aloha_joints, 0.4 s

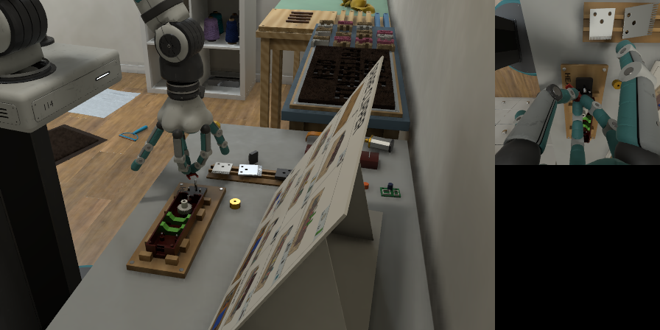R joints 0 17 133 0 30 46, 439 2 881, 0 0 -100, 70 -72 0, 7, tips 0 -11 146, 90 -29 145, 7 9 146, -7 10 146, -99 -32 141. Torso joints 670. Base. Camera 842 -751 1364, -30 81 -50, 94 34 0
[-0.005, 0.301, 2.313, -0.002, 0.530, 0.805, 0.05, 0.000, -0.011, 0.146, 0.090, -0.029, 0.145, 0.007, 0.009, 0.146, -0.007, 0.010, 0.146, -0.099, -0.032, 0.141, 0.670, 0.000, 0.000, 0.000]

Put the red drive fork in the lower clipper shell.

[0.098, 0.344, 2.251, -0.008, 0.549, 1.261, 0.00, 0.000, -0.003, 0.141, 0.090, -0.029, 0.145, 0.001, 0.003, 0.141, -0.002, 0.003, 0.141, -0.101, -0.033, 0.139, 0.670, 0.000, 0.000, 0.000]
